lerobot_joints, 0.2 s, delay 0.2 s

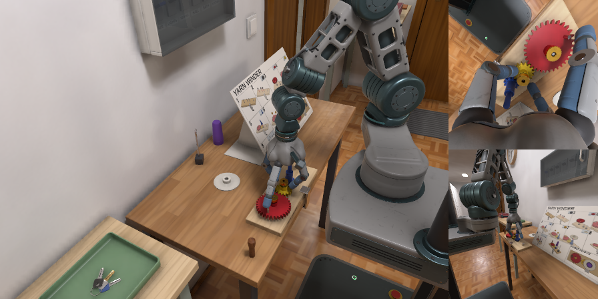R joints 70 -111 17 135 0 28 41, 326 24 830, 0 0 -100, 100 0 0, 34, tips 0 -27 158, 116 0 145, 0 26 157, -115 0 146. Torso joints 577. Base. Camera 56 713 1500, 45 -66 -60, -85 -52 -7
{"j1.pos": 70.3, "j2.pos": -110.7, "j3.pos": 17.2, "j4.pos": 135.3, "j5.pos": -0.3, "j6.pos": 27.5, "j7.pos": 40.6, "grip.pos": 21, "thumb_x.pos": 0.0, "thumb_y.pos": -26.9, "thumb_z.pos": 157.7, "index_x.pos": 115.7, "index_y.pos": 0.0, "index_z.pos": 144.9, "middle_x.pos": 0.0, "middle_y.pos": 25.7, "middle_z.pos": 157.2, "ring_x.pos": -115.2, "ring_y.pos": 0.0, "ring_z.pos": 145.5, "t1.pos": 577.2, "forward.pos": 0.0, "left.pos": 0.0, "turn_left.pos": 0.0}

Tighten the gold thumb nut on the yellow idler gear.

{"j1.pos": 66.3, "j2.pos": -107.7, "j3.pos": 15.8, "j4.pos": 137.9, "j5.pos": -0.2, "j6.pos": 26.1, "j7.pos": -9.4, "grip.pos": 15, "thumb_x.pos": 0.0, "thumb_y.pos": -20.7, "thumb_z.pos": 157.6, "index_x.pos": 124.6, "index_y.pos": 0.0, "index_z.pos": 137.6, "middle_x.pos": 0.0, "middle_y.pos": 21.4, "middle_z.pos": 157.2, "ring_x.pos": -123.5, "ring_y.pos": 0.0, "ring_z.pos": 138.6, "t1.pos": 577.9, "forward.pos": 0.0, "left.pos": 0.0, "turn_left.pos": 0.0}
